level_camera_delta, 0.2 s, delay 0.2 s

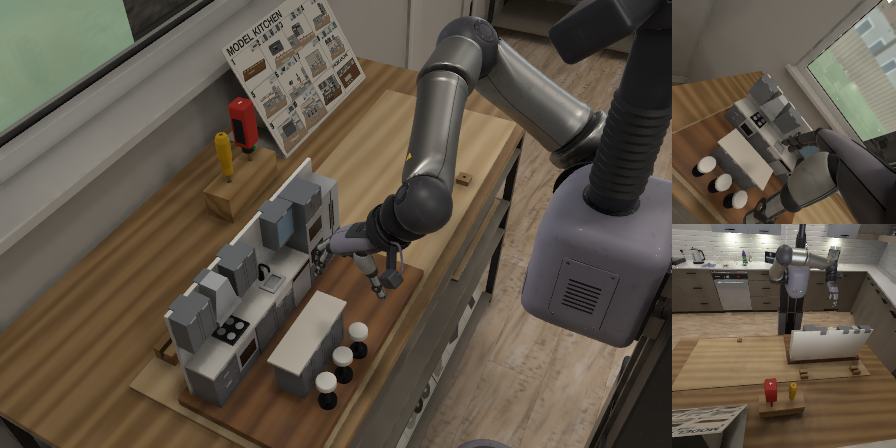R -7 705 615, -1 100 0, -88 0 48, 81, tips 13 -10 103, 20 89 104, 5 90 105, -8 34 55. Base. Camera 993, -3 69 72, 100 4 0

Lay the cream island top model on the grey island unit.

R509486495500500500500t500500500i500500501m500500500r500500499
